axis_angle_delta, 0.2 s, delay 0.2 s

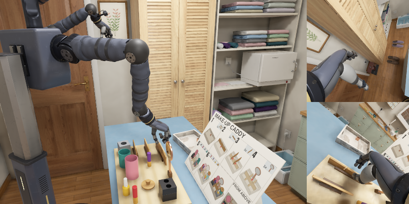R 268 -546 87, 0 0 -100, 68 -73 0, 22, tips 15 28 125, 24 65 125, 6 65 125, -10 40 66, -21 39 60. L 591 41 577, 0 0 -100, -100 0 0, 96, tips 15 12 123, 21 -106 124, 4 -106 125, -13 -107 122, -28 -104 102. Base. Camera -603 -1008 632, 82 47 -32, 49 -87 -3

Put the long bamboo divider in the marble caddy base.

right position: 0.0 -0.2 -0.5; rotation: -0.88 0.30 -0.37 0.1; thumb: 0.0 0.0 0.0; index: 0.0 0.0 0.0; middle: 0.0 0.0 0.0; ring: 0.0 0.0 0.0; little: 0.0 0.0 0.0
left position: 0.0 0.0 0.0
base: 0.0 0.0 0.0
